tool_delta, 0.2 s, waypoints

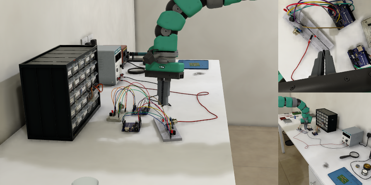R 65 372 1120, -6 98 -17, -91 1 42, 5. Camera 437, -1 29 96, 100 3 0

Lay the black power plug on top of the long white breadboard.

R503501522499501500501
